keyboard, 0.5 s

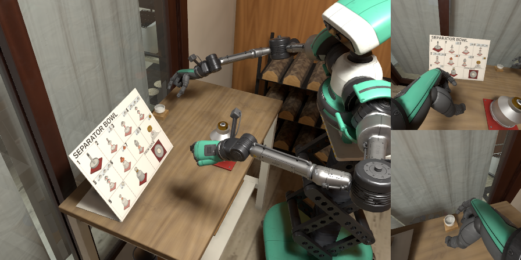R -108 897 1387, -54 76 -37, -56 1 83, 43, tips 15 7 124, 15 86 125, 6 43 74, -10 40 66, -21 39 59. L 22 810 890, 2 77 64, 100 0 -3, 34, tips 15 -13 125, 15 -80 125, 6 -44 74, -10 -40 66, -21 -39 60. Base. Camera 1846, -1 63 78, 100 2 0

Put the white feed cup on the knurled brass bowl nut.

R> a41 f57 w23 e7 j1 x1
